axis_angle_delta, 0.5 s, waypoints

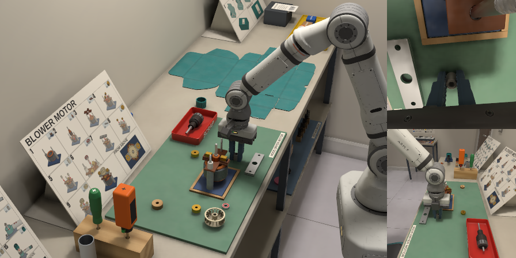R 496 -77 23, 0 0 -100, 97 -26 0, 14. Camera 421 1345 1067, 12 -82 -55, -99 -14 0

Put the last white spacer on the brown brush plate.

position: 0.9 1.6 10.1; gripper: 0.0
